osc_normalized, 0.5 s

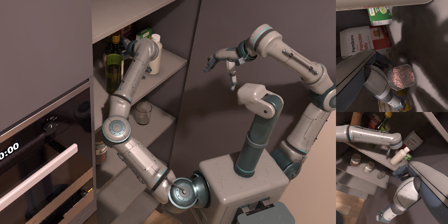R 300 0 200, 0 0 -100, 94 33 0, 93, tips 15 -10 122, 21 103 119, 4 105 123, -13 105 119, -28 101 98. L 713 246 49, 38 73 -57, -89 45 -1, 85, tips 15 2 122, 21 -97 121, 4 -98 123, -12 -98 120, -28 -97 101. Camera -465 602 885, 64 -36 -67, -39 -91 12

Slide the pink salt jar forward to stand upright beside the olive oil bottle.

[0.000, 0.000, 0.000, 0.000, 0.000, 0.000, -1.00, 0.000, 0.000, 0.000, 0.000, 0.000, 0.000, 0.000, 0.000, 0.000, 0.000, 0.000, 0.000, 0.000, 0.000, 0.000, 0.005, 0.015, -0.045, 0.024, 0.009, 0.001, -0.75, 0.001, -0.017, 0.000, 0.000, 0.020, 0.003, 0.000, 0.017, 0.000, 0.000, 0.009, 0.000, -0.005, 0.015, 0.006]
